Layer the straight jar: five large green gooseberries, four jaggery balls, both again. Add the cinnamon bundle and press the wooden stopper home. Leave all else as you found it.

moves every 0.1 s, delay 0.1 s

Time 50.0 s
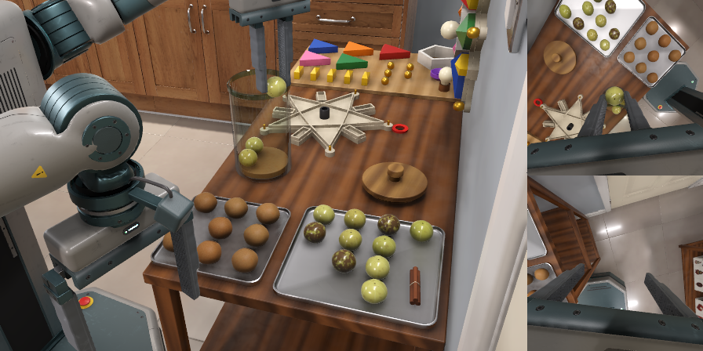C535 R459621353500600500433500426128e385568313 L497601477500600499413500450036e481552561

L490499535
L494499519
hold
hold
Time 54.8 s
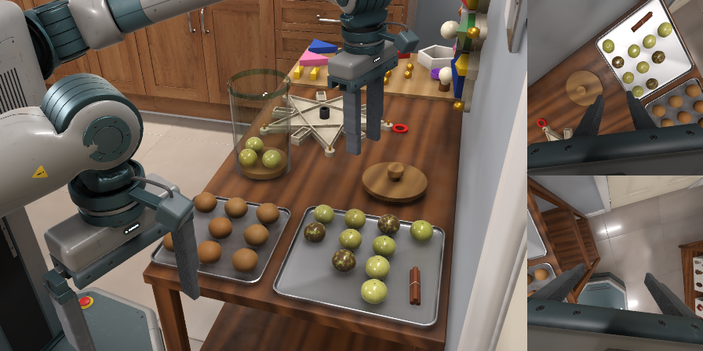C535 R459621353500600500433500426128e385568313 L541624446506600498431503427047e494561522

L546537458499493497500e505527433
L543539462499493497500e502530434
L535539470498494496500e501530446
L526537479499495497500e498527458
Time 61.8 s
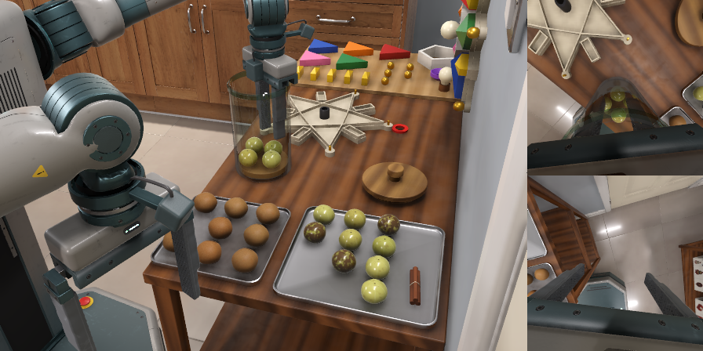C535 R459621353500600500433500426128e385568313 L497640497500600500555500416043e474569579

L498460499
L497440498e497476497
L496431498e497471494
L496426498e497469492
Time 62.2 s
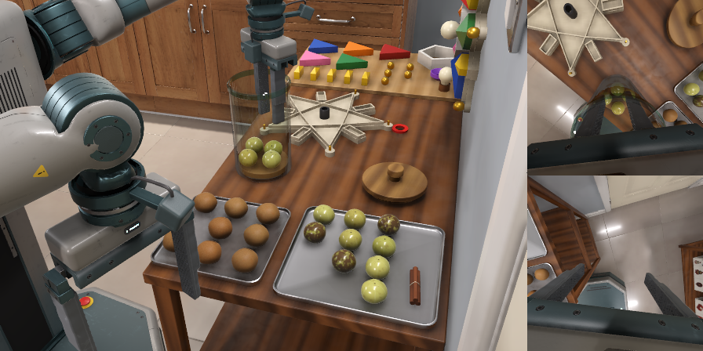C535 R459621353500600500433500426128e385568313 L497625496501600500555500417043e473563578

L497427495500500501500e500469487
L503438481e508470475
L509454465e516469461
L515475449
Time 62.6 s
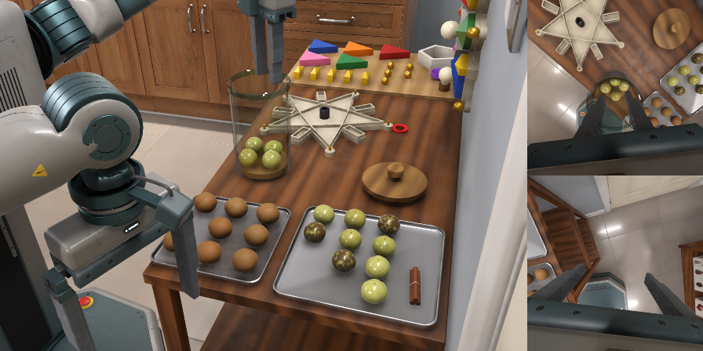C535 R459621353500600500433500426128e385568313 L497604492500600500555500416043e474553572

L518492440
L520508437
L522517439500500499505
L524525442
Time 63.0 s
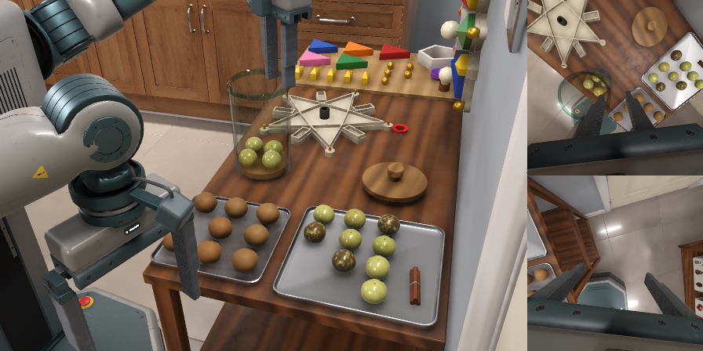C535 R459621353500600500433500426128e385568313 L503604472499600501555501417048e482548554

L526530445e522507446
L526535447e520510447
L527537448e518513447
L527538449
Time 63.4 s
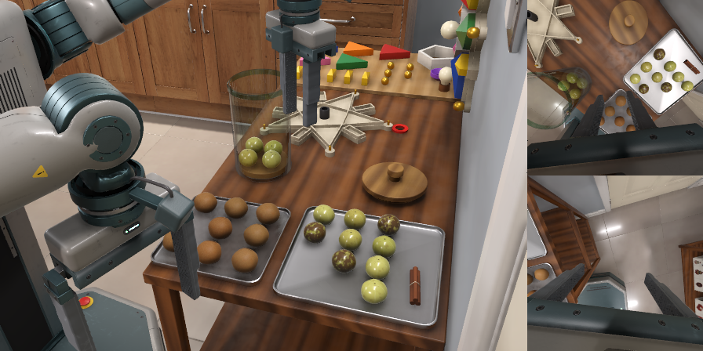C535 R459621353500600500433500426128e385568313 L512614454499600501555501417048e489550536

L528538450499499499500
L528538450
L528538451
L527540452
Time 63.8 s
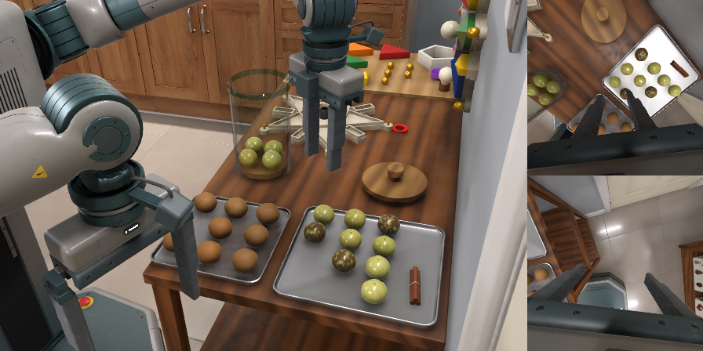C535 R459621353500600500433500426128e385568313 L520627438499600500556501417048e493557518

L525541456e506527446
L519541466e504526457
L514537477e503523468
L508526488
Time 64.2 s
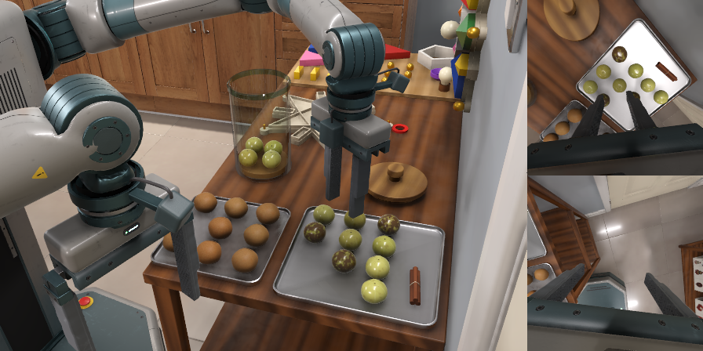C535 R459621352500600500433500426128e385568313 L527640425499600501556501417048e494564503

hold
hold
hold
hold
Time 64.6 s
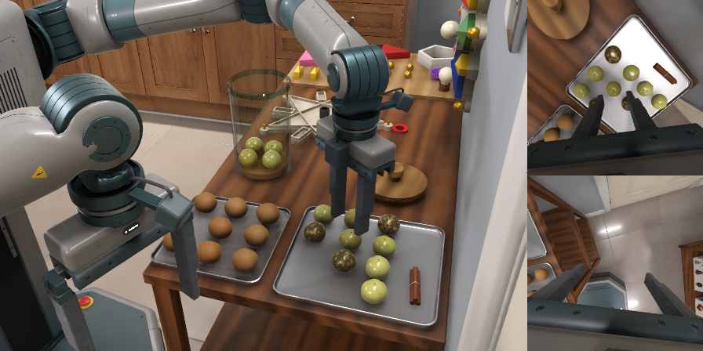C535 R459621353500600500433500426128e385568313 L528643423500600500556500417048e495566502

hold
hold
L500499502
hold
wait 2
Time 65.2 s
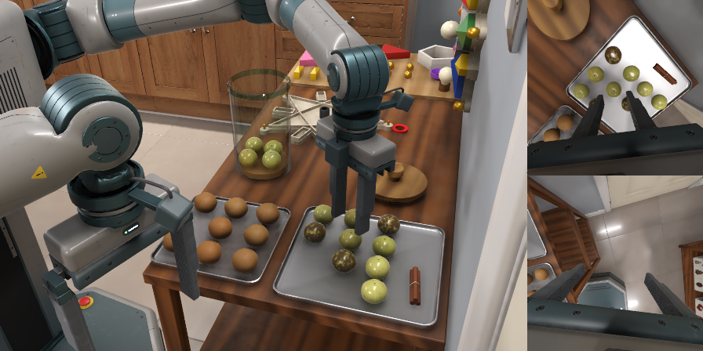C535 R459621353500600500433500426128e385568313 L528643424500600500556500417048e495566502

hold
L498512501
L498525502
L497533502
L498531502
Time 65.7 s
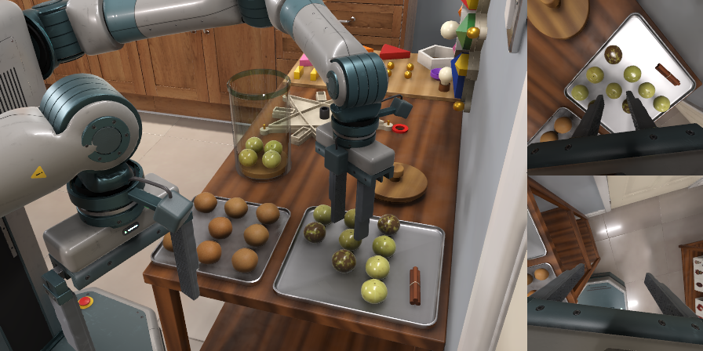C535 R459621353500600500433500426128e385568313 L528649424500600500556500417048e495570502

L498520501
hold
hold
L499500501500499500497
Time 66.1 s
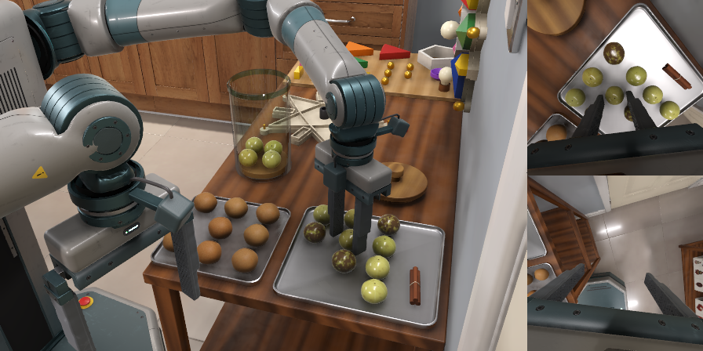C535 R459621353500600500433500426128e385568313 L528655424500600500556500417048e496573502

L499499501500499500496
hold
L499499500500500500497
hold
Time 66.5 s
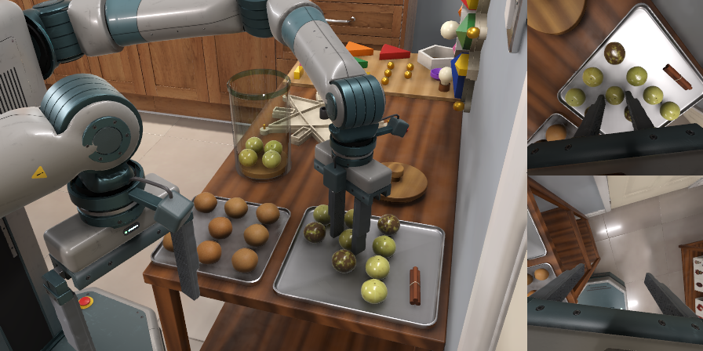C535 R459621353500600500433500426128e385568313 L528655424500600500557500418041e496573502

L499499501500500500497
L499499501
L499499501500500500497
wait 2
L499496501
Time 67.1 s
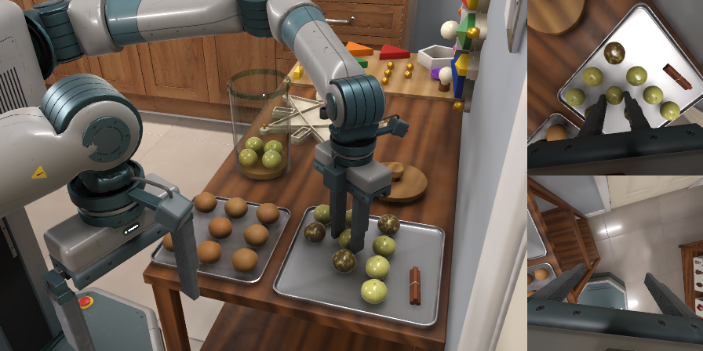C535 R459621353500600500433500426128e385568313 L528655424500600500556500417037e496573502

L499483501e498490498
L499467502
L496451507
L491443515
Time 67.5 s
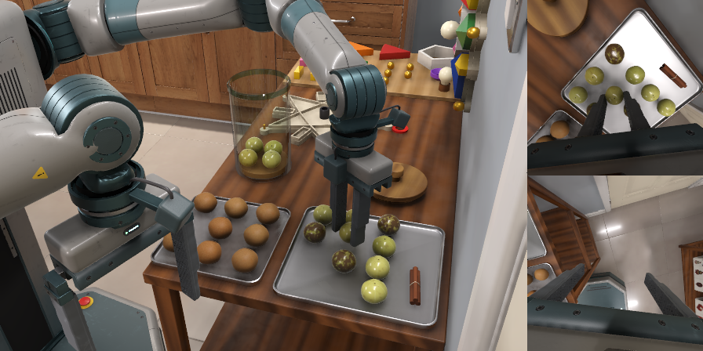C535 R459621353500600500433500426128e385568313 L528647425500600500556500417037e495568503

L484443527
L479448539500501500500e494469541
L474453546
L472455549
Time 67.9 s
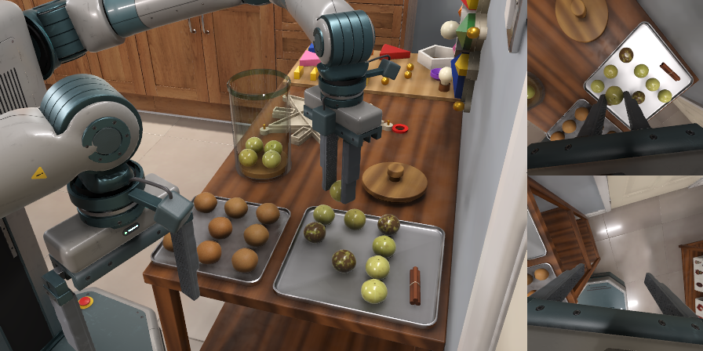C535 R459621353500600500433500426128e385568313 L522630435501600500556500417037e493558516

L471457550
L471457550
L471458551
L471458551
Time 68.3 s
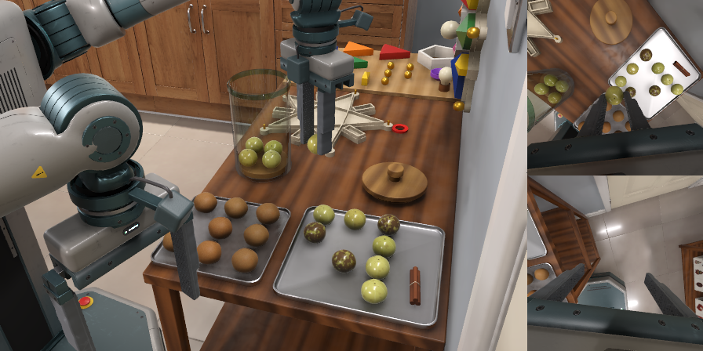C535 R459621353500600500433500426128e385568313 L514616451501600500556499417037e490551533

L471460552e481485548
L472463554
L472469558
L473476561
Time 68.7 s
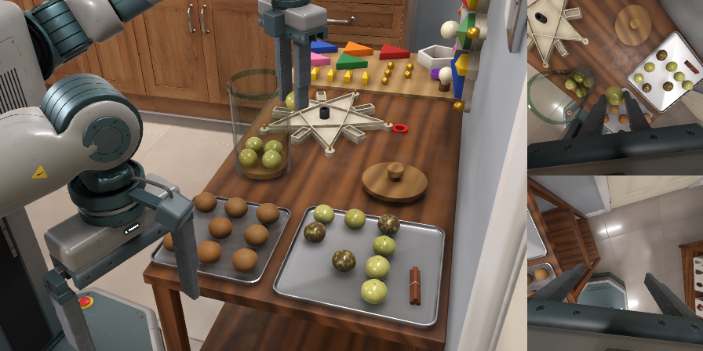C535 R459621353500600500433500426128e385568313 L505604468501600500556499417037e483547550

L475485564
L478492564500501501500
L481497558
L484499548e480514539
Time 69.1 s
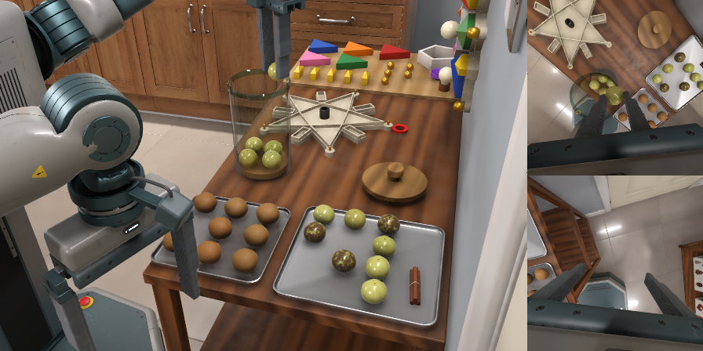C535 R459621353500600500433500426128e385568313 L498600488500600499555499417037e476551569

L489499531e487507523
L494499516
hold
L498500501501500500500
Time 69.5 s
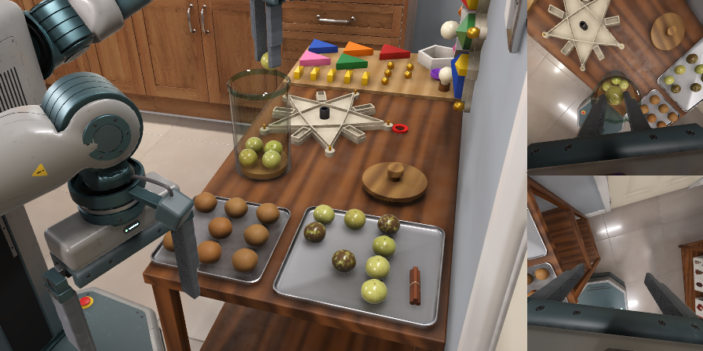C535 R459621353500600500433500426128e385568313 L496600496500600499555499416037e472553576

hold
hold
L489504493
L480513487501500500500
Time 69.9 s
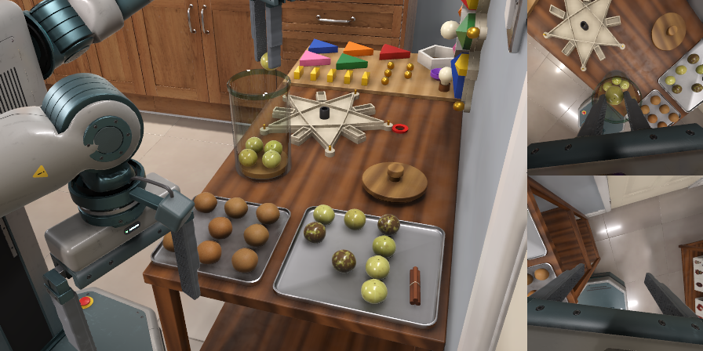C535 R459621353500600500433500426128e385568313 L496601496500600500555500416037e472553575

L479530486
L485546490
L492557496
L496562499e505524505
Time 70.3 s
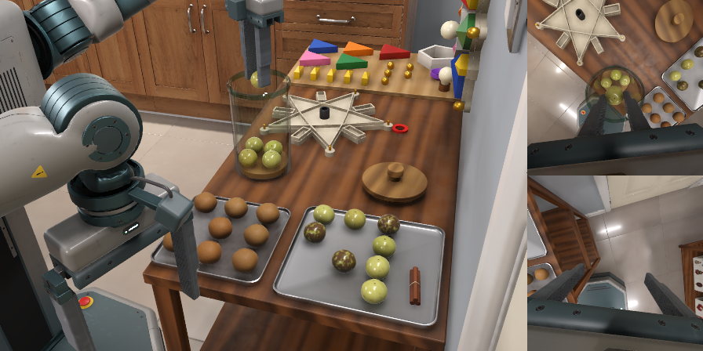C535 R459621353500600500433500426128e385568313 L491613492500600501555501416037e474556574

L497562500e505523503
L497558500
L498550499
L498540499
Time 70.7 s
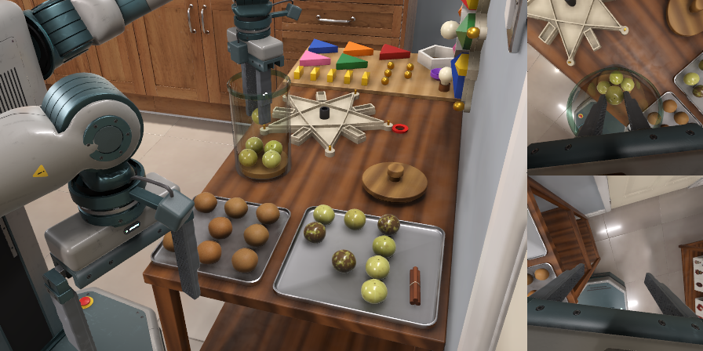C535 R459621353500600500433500426128e385568313 L490633492500600501555501416037e476564575

L499526500
L498514500499500499506
L499505500
hold
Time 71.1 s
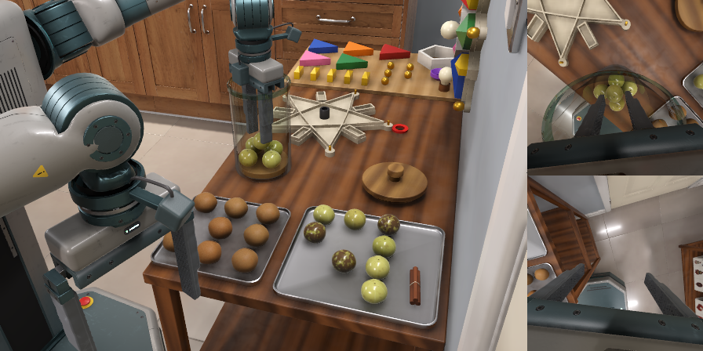C535 R459621353500600500433500426128e385568313 L490640492500600500555500416043e476567576

L499499500500500500500
hold
hold
hold
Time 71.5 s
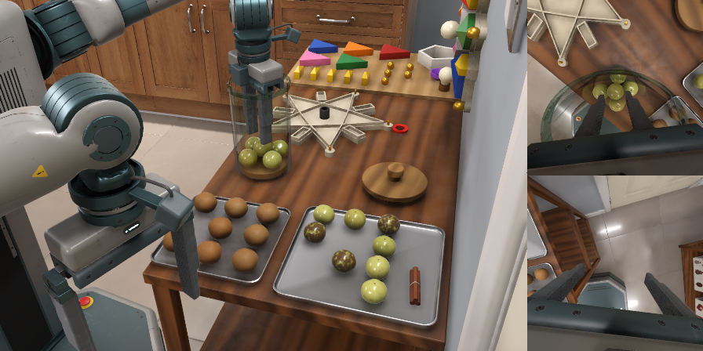C535 R459621353500600500433500426128e385568313 L490640492500600500555500416043e476567576

hold
hold
L498499499
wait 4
L500480500
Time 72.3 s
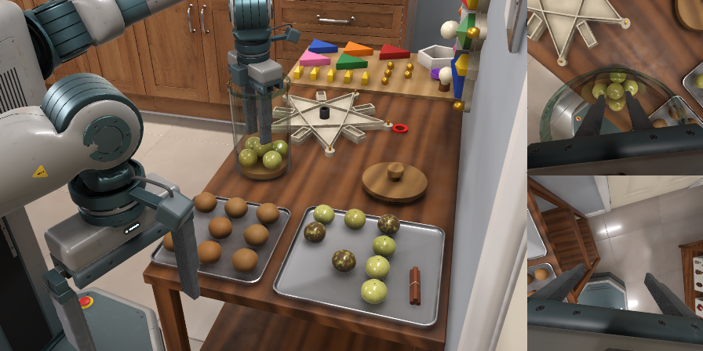C535 R459621353500600500433500426128e385568313 L490640492500600500555500416043e476567576

L500460501
L501440501e495475498
L501430501e494471497
L501425501e494468495
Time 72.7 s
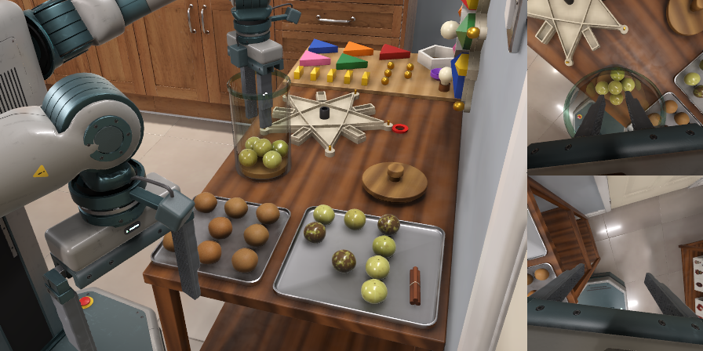C535 R459621353500600500433500426128e385568313 L490625492500600500555500416043e475561576

L500426498
L495438484
L489455467
L484476450
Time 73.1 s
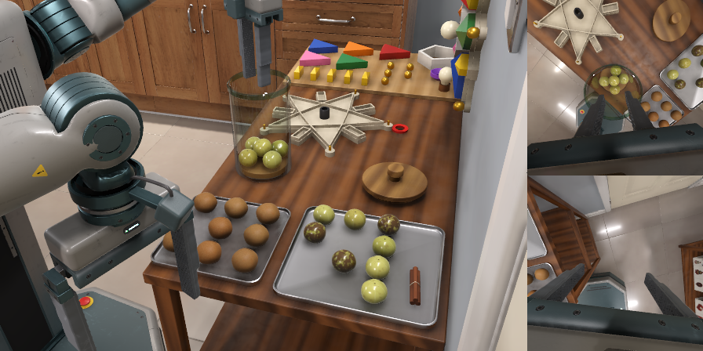C535 R459621353500600500433500426128e385568313 L490604488500600500555500416043e475551571

L482493441e520475447
L480508438e521481445
L480519439500499500509e520486444
L480526441
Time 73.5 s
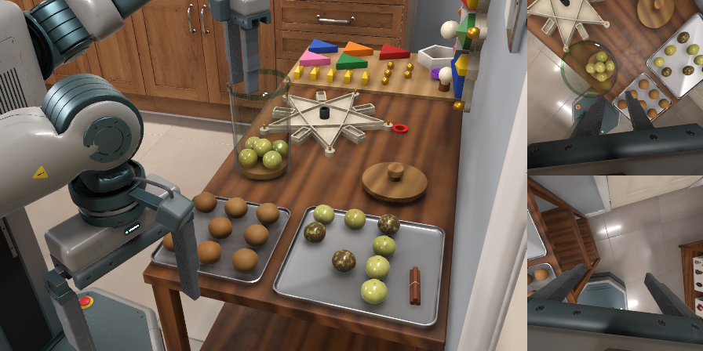C535 R459621353500600500433500426128e385568313 L484604469500600501555501417051e481543553

L481532443
L482534444
L482536445
L482536446
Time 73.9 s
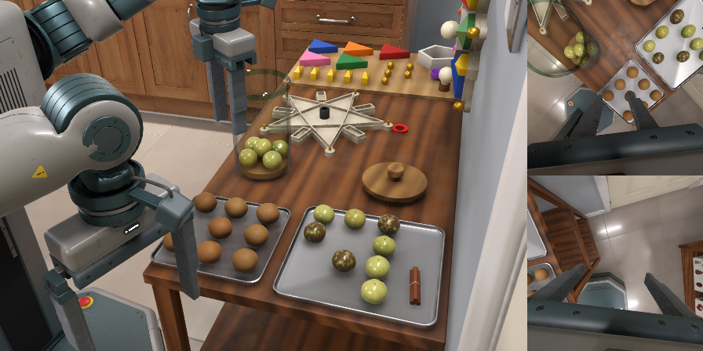C535 R459621353500600500433500426128e385568313 L478615451500600501556501417052e486543534

L482537446e513510441
L482537446e511511440
L483537447e508513439
L483538449
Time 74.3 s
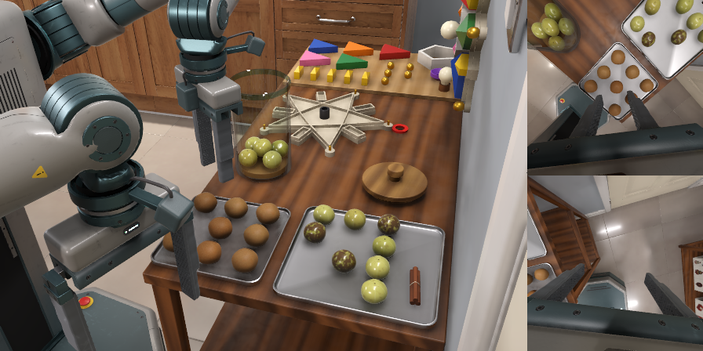C535 R459621353500600500433500426128e385568313 L472627433500600501556501417052e490546515

L484540453499499500500
L487540464
L492536475
L495525487
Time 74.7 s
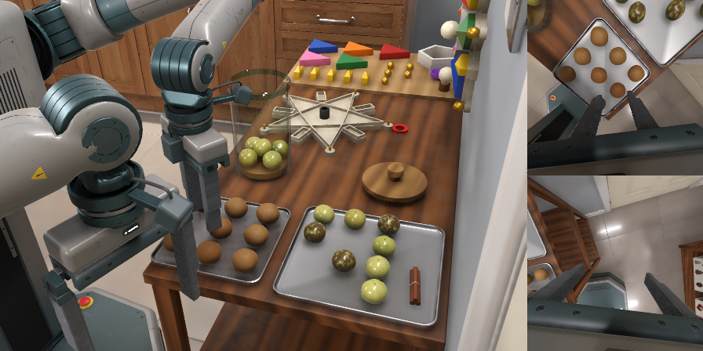C535 R459621352500600500433500426128e385568313 L467640420500600501556501417052e491553499

hold
hold
hold
hold
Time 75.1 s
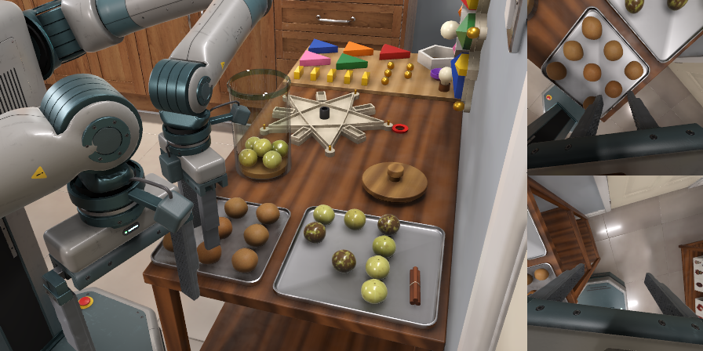C535 R459621353500600500433500426128e385568313 L467643419500600500556500417052e491555497

hold
hold
L500500502
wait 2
L500499502
hold
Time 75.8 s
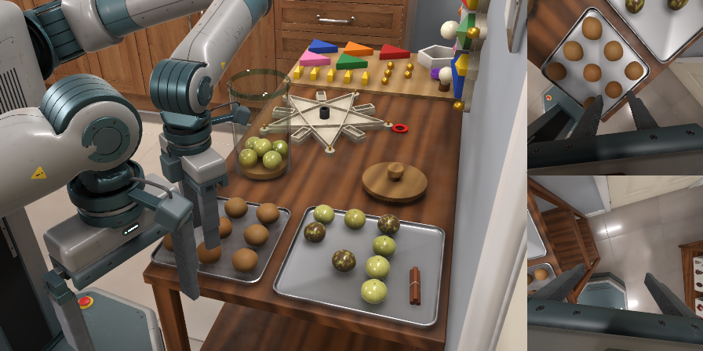C535 R459621353500600500433500426128e385568313 L467644419500600500556500417052e491555497

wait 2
L499512501
L498524502
L498532502
L498529502499501499500e504517496
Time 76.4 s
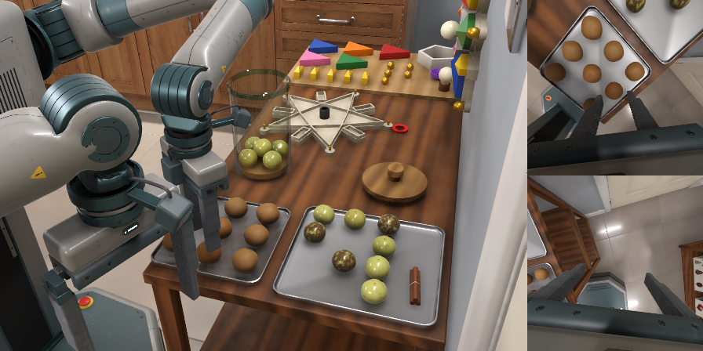C535 R459621353500600500433500426128e385568313 L467648419500600501556501417052e492558497

L498520502e502511496
hold
hold
L500500501500500500497
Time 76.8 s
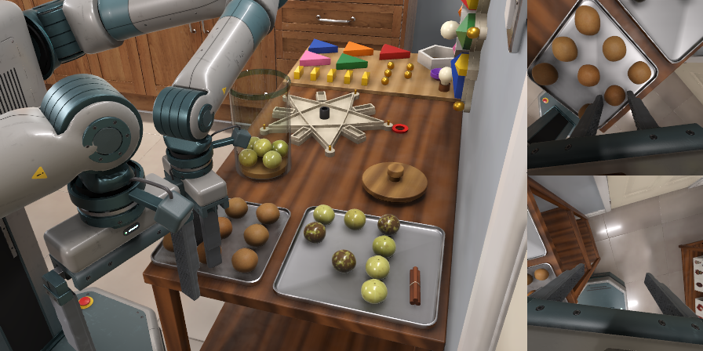C535 R459621353500600500433500426128e385568313 L467654419501600500556500417052e492561496

L500500501500500500496
hold
L499499501500500500497
hold
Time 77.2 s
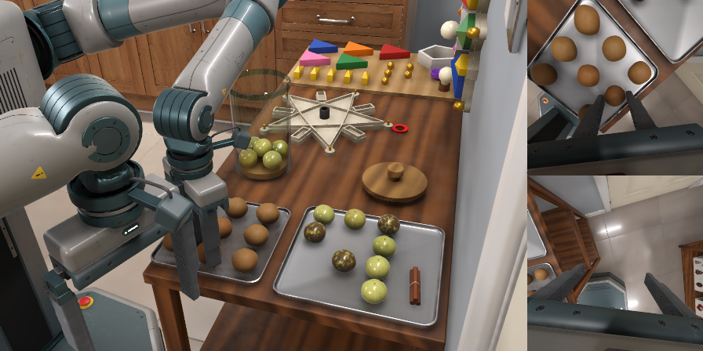C535 R459621353500600500433500426128e385568313 L467655419501600500556500417045e492561496

L499499501500500500497
L500499501
hold
L500496501
L500482501
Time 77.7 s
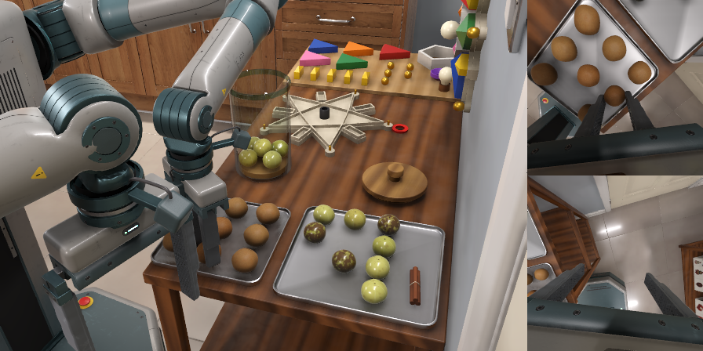C535 R459621353500600500433500426128e385568313 L467655419501600500556500417043e492561496

L500466502500499500500
L502449509500495500500
L504441519500490500500e493467526
L508442533501486500500e492465538
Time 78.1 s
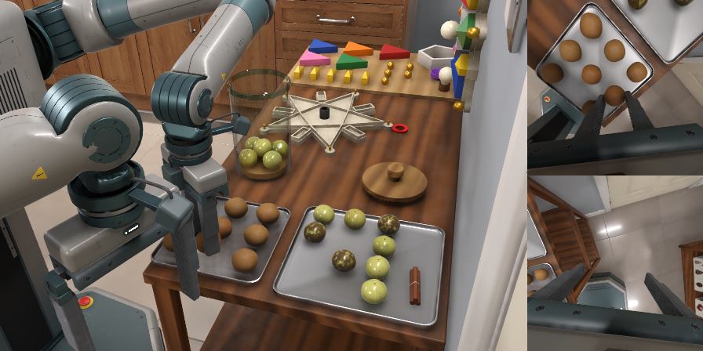C535 R459621352500600500433500426128e385568313 L467644421501600500558500419043e491553500

L512447545501485500500
L515452553502484500500
L516454556502484500500
L517455557502484500500
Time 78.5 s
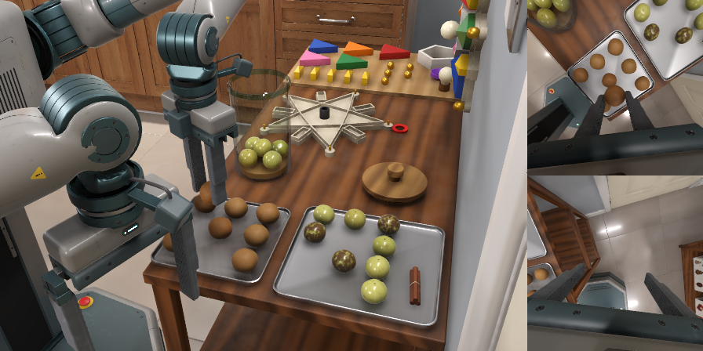C535 R459621353500600500433500426128e385568313 L472627434501600501571500430043e489544518

L516456557502484499500
L516456557502484499500e483485557
L516457558502484499500e481487556
L517460560502484499500e480491556
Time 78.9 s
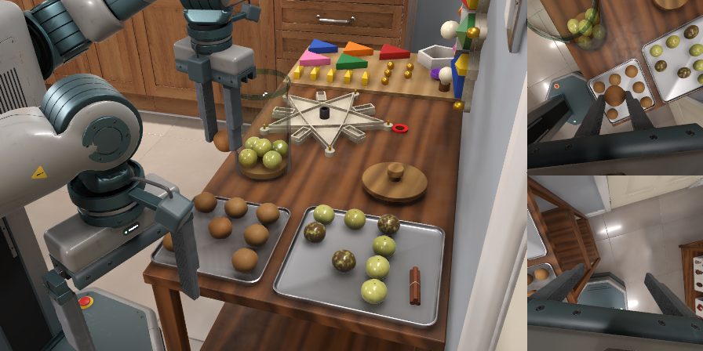C535 R459621353500600500433500426128e385568313 L478613452501600503582501443043e484539537

L518465562502484499500e479497556
L519473565502484499500e479503556
L519481568502484499500
L519489569502484499500
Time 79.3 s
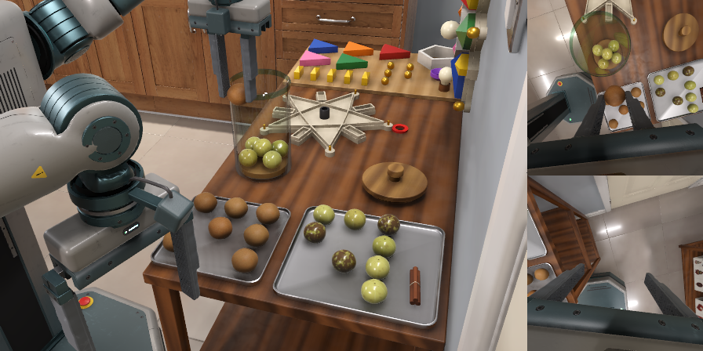C535 R459621353500600500433500426128e385568313 L484602472501600504591500459043e477539557

L518494568502485499500
L516498561502487499500
L513500551502489499500
L509500533
